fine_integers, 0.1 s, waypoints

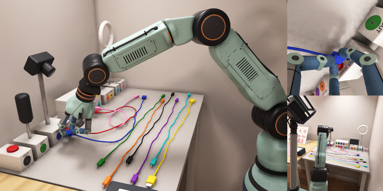R 626 210 43, 46 0 -89, 89 1 46, 12, tips 0 -8 132, 16 6 148, -15 6 147. Base. Camera 150 843 446, 30 -89 -35, -95 -32 -2
62592,21040,4300,19456,19660,4690,1194,0,-797,13220,1619,615,14760,-1548,606,14724,0,0,0

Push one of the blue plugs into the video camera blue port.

62894,21446,3534,19776,20001,4193,0,0,-682,13171,-99,58,13958,133,-87,13835,82,-16,0
